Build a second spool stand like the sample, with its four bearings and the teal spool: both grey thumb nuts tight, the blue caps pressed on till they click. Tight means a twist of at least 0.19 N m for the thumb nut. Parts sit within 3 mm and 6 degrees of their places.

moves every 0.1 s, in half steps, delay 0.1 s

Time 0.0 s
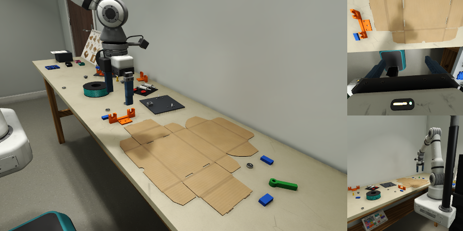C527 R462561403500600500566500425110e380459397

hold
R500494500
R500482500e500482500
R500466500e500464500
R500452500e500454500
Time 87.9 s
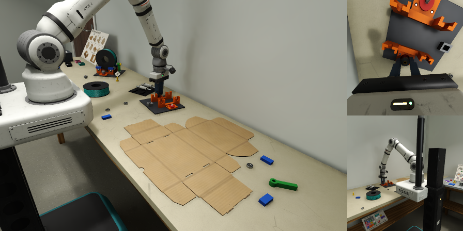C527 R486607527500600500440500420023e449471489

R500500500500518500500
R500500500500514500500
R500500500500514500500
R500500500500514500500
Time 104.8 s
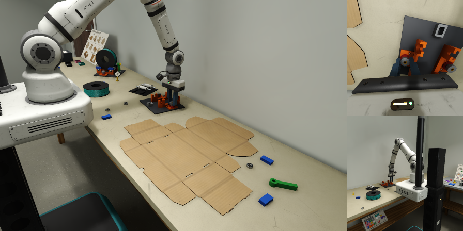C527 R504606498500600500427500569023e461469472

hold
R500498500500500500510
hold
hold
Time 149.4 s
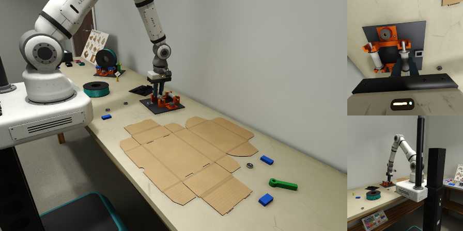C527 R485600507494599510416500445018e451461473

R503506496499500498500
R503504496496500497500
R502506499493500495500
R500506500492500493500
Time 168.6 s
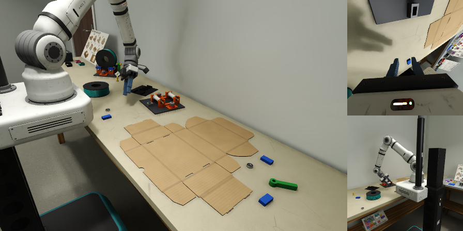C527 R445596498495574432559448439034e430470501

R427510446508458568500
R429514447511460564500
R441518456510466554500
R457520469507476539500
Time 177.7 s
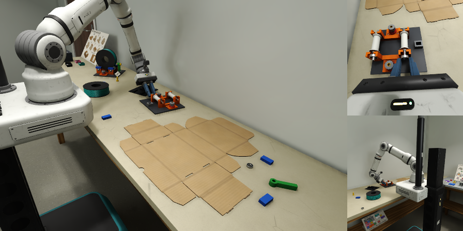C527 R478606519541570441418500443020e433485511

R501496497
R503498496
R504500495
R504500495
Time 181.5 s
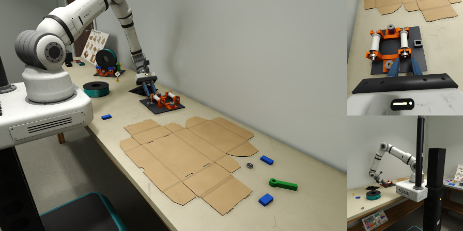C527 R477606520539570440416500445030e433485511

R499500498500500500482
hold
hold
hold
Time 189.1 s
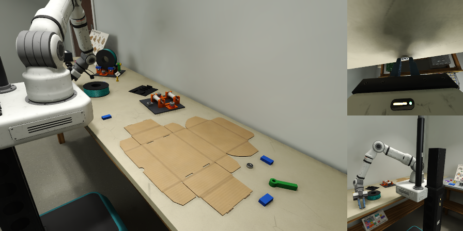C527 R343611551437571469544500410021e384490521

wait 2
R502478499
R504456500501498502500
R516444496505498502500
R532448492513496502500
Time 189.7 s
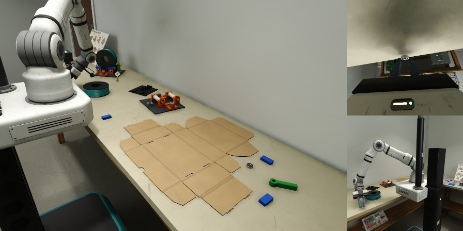C527 R343607551436571469544500410020e385486520

R565452482522490504500
R594458473531486504500
R614466468536482504500
R621474468540480504500
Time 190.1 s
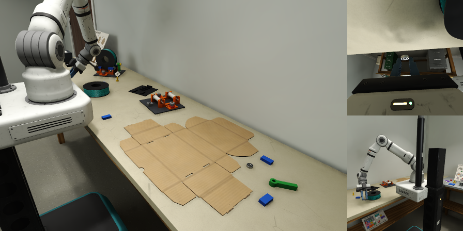C527 R355597547436573476549515414020e393474513

R625482467542480503500
R626488466543480500500
R628492465542478498500
R628496465541478497500
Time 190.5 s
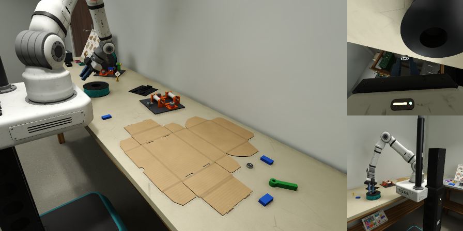C527 R380593540437577490559540429020e409465504

R628498465542478494500
R628498465542478494500
R629496466541478492500
R629498466541478492500
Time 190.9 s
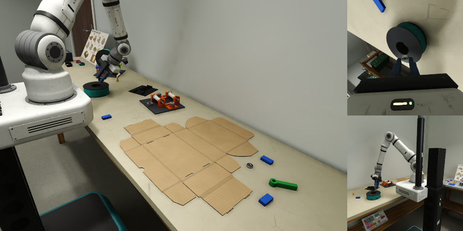C527 R406592533439579504569556454020e425461495

R629498466542478489500
R628498465541478488500
R628496465540478486500
R631498466539478484500
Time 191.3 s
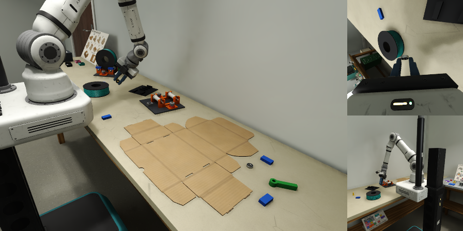C527 R432591526442580518578560483020e440460484

R631498466541478483500
R631498466540478481500
R628496465539478480500
R628498465536480479500
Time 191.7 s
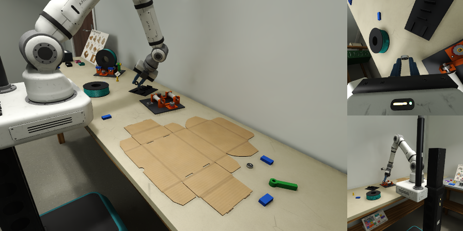C527 R459590519447578532585552512020e453463474

R629500466536480479500
R629504466537480476500
R628510465536480474500
R626516464534482473500
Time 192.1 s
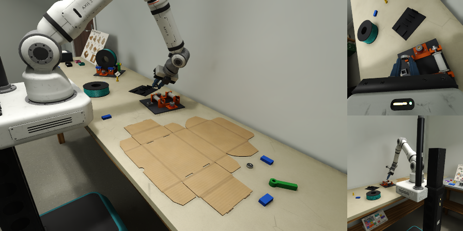C527 R485590511453576545587532537020e465469464

R618526468532484474500
R603532473528486476500
R573538480520490483500
R544536489512494489500
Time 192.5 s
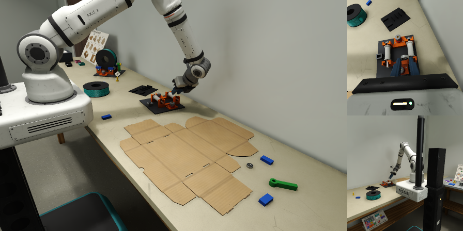C527 R509595504459572557585507552020e477480456

R518524495
R504508500
hold
hold
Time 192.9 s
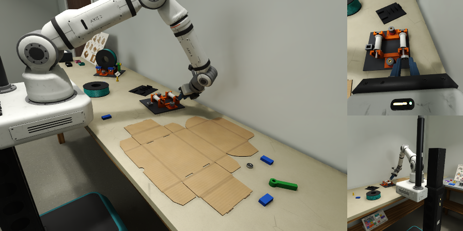C527 R515600503461570559584500555020e481486454

hold
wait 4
R497512499
R496526500
R494532501
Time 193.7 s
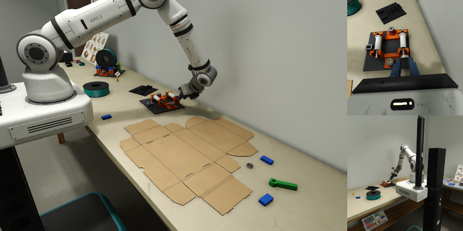C527 R515601503461571559584500555020e481487454

R492526502
R491516505
R493506508
R494500510
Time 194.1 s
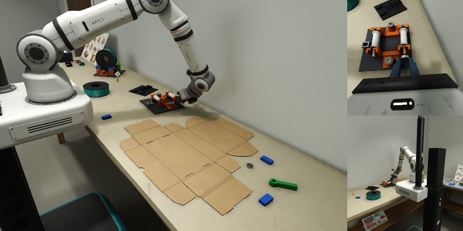C527 R514606503461570559584500555020e483490455

R494498510
R495498507
R495500507
hold
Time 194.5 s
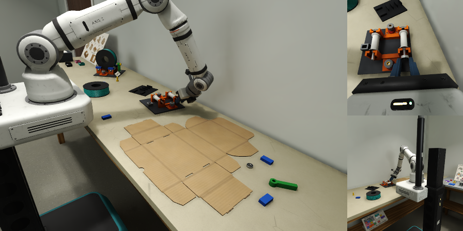C527 R512606505461570559584500555020e482490456

hold
hold
hold
R500498500500504500500
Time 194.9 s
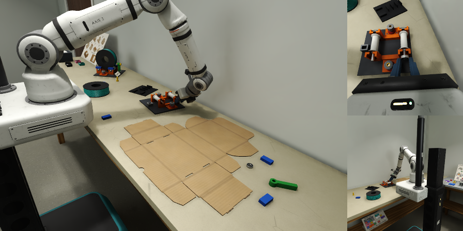C527 R512606506461570559584500555020e482490457

R500496500500508500500
R500494500500508500500
R498496501
R497498504500502500500
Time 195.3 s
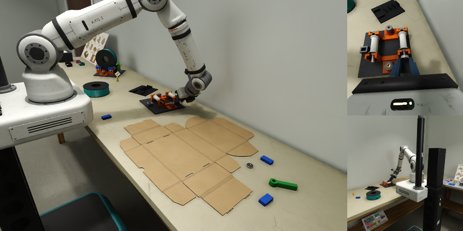C527 R512606506464571561586500551020e482488456

hold
R497500504
R497500504
R497500506
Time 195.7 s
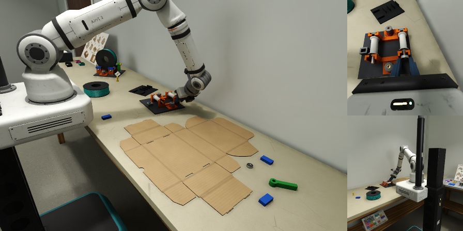C527 R512606507464571561586500550020e481488457

R500500500
hold
hold
hold
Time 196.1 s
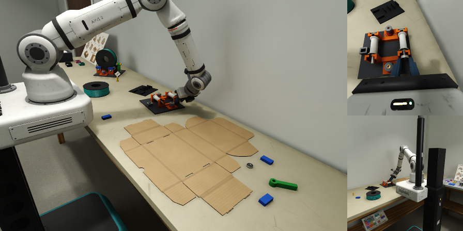C527 R512606507464571561586500550020e481488457

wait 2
R498498501
R496498502
hold
R494500501
hold
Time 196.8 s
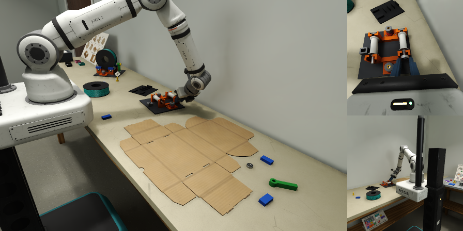C527 R512606507465571561587500550020e481488457

R494500501
R496500500500496500500
R496500502500494500500
R497502504500492500500
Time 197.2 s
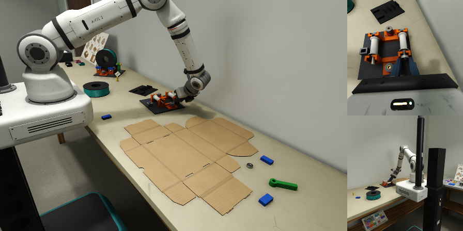C527 R511606507464571561586500551020e481488457

R497502504500492500500
hold
hold
R498500501500500500510
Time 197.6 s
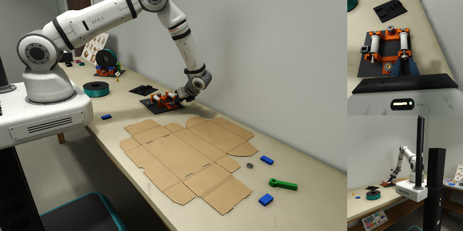C527 R511606507462571559584500555020e481489457

R500500500
R505500493
R509500486
R507500487
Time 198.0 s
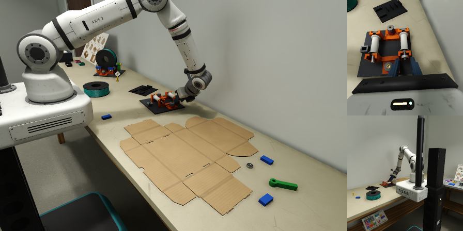C527 R512606506462571559584500555030e482489457

hold
hold
R500500500500500500482
hold
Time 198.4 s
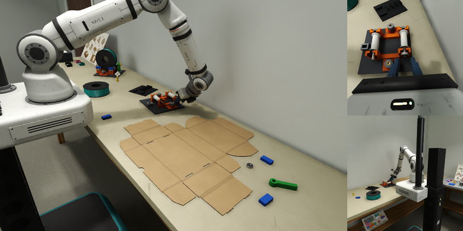C527 R512606505462571559584500555030e482489456

hold
hold
hold
R498500501
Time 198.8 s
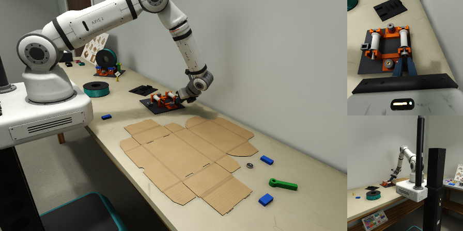C527 R512606505462571559584500555012e482489456

R496500505
R495500507
R496498509
R496498509
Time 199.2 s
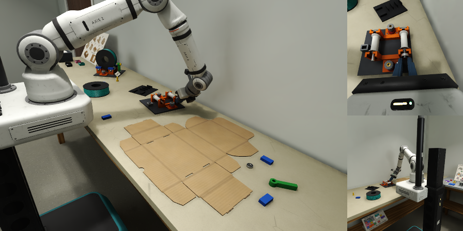C527 R512606506462571559584500555012e482489457

R495500507
R496500505
hold
hold
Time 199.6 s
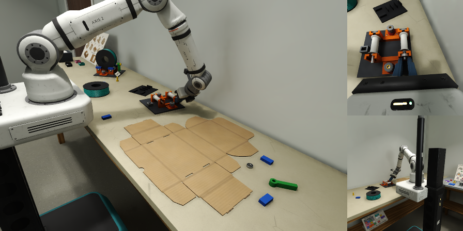C527 R511606507462571559584500555012e481489457

R506494490
R515486476500500500522
R518474470497500499500
R517468468492496497500
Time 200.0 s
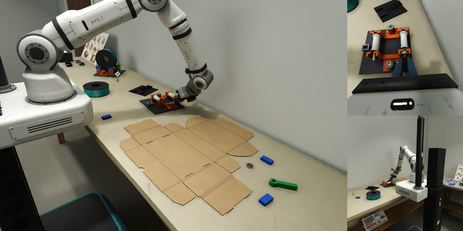C527 R514604503462571559584500555012e481487455

R525478453476492492500
R537492429458488484500
R549500404442484476500
R557500389434482469500
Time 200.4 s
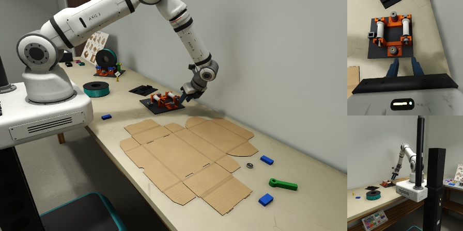C527 R519601493465584541580505559034e479483454

R563502379432484465500
R568502375432484461500
R568502372434484460500
R568500372440482459500
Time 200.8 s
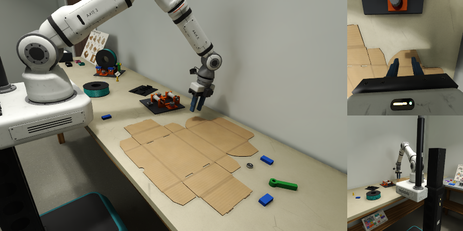C527 R532601468485599494576515564034e476479454

R568500372447482460500
R567500373455482461500
R566500375464482462500
R565500378473482465500
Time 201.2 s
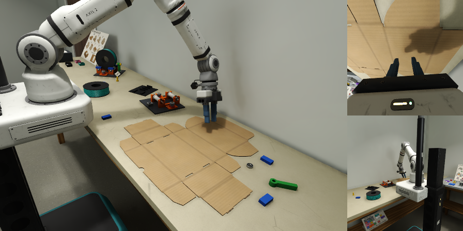C527 R546601442514591461572517567034e477478452

R563500379479482468500
R561500383484482470500
R562500384490482472500
R560502385495482473500
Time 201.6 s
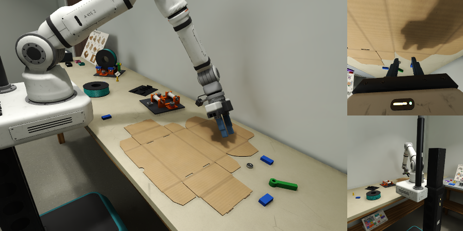C527 R559601418539580453567511574034e480480442

R557502389498482479500
R550502397500484482500
R541500418501486484500
R529502440501490488500
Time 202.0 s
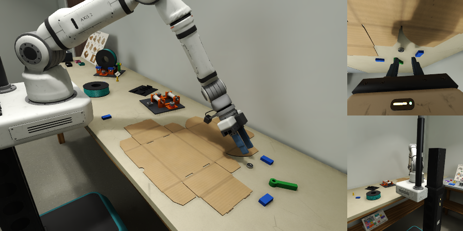C527 R570601396554573458559503581034e482483427

R517500468
hold
R500500500
hold
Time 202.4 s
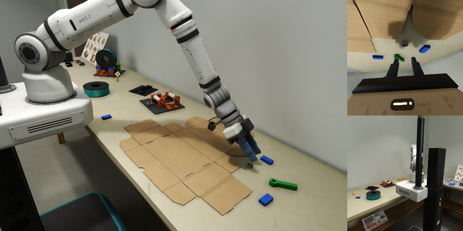C527 R573601391558571460556501583034e483485421

hold
hold
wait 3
R496518505
R493536508
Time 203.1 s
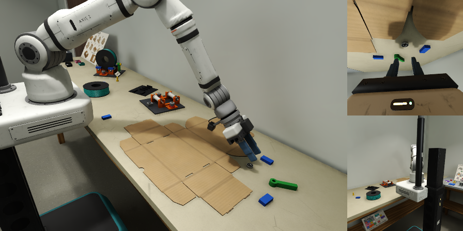C527 R573601391558571460556501583034e483485421

R495544507
R499536503
R498522501
hold
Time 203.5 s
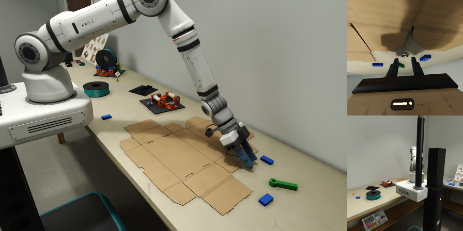C527 R572610392558571460556501583034e486490422

hold
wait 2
R500504500
R500506500
R500508500
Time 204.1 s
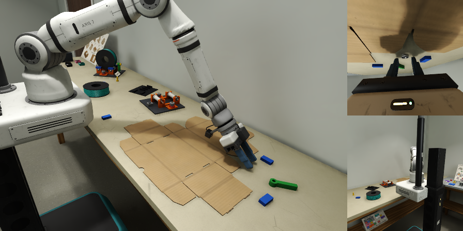C527 R572610392558571460556501583034e486491422

R500508500
R499508498
R500506500
R500508500
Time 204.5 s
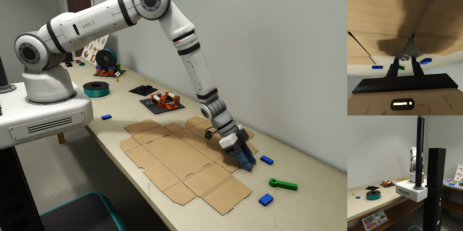C527 R572612392558571460556501583034e487493422

R500500500
hold
hold
hold
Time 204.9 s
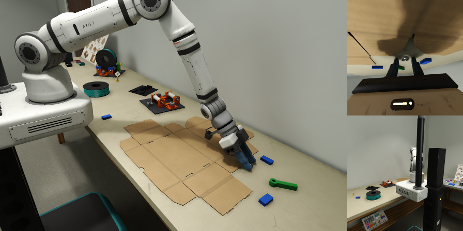C527 R572612392558571460556501583034e487493422

hold
hold
R500498500
R500496500500500500465
R500494500
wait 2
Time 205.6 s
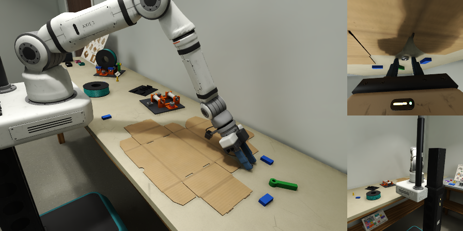C527 R572611392558571460556501583026e486492422

hold
hold
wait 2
R499482498
R498464501503500501500
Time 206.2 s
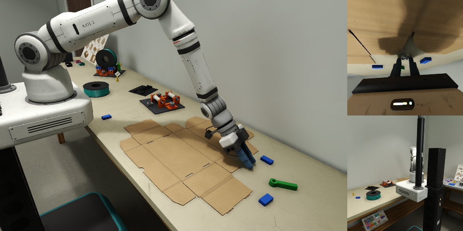C527 R572611392558571460556501583020e486492422

R489462513508500503500
R475478531515500503500
R456490559527500508500
R436494581539500514500
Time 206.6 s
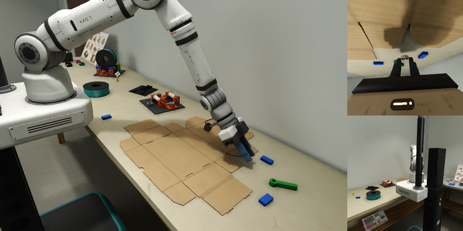C527 R569605395558573464556497583020e483485422

R422492597548502518500
R416494607551504521500
R414496612552504522500
R411498614551504525500
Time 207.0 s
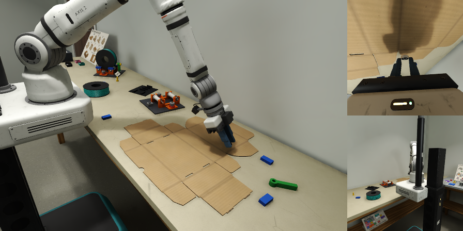C527 R555604414548587488559478578020e476474425

R410498612550506530500
R410496612547506534500
R410496612544506538500
R411496614544504540500
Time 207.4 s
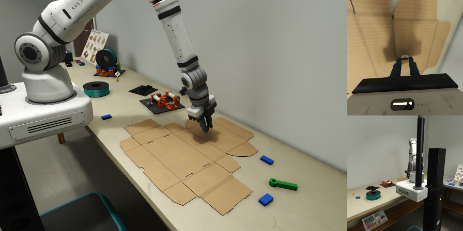C527 R537603437531594517568466565020e471468429

R411496614541502544500
R411496614537502546500
R411494614532500549500
R412494613529498551500
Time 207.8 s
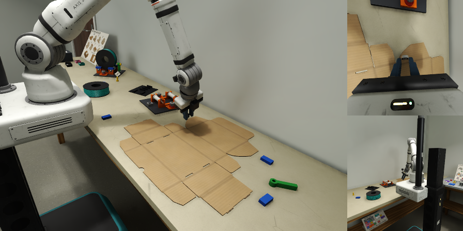C527 R519602460504591542579471554020e471467434

R417496609526494550500
R421496600520494548500
R436496581514494540500
R454496560511494530500
